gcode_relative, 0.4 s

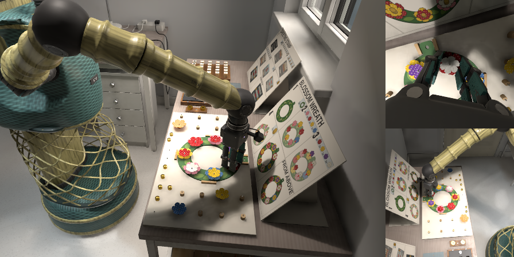R 847 -268 45, 0 0 -100, -40 -92 0, 40. Camera 856 -939 694, -17 77 -61, 98 22 0

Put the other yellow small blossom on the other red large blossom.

G91 G1 X0.8 Y0.4 Z2.0 A0.0 B0.0 C0.0 S45.9
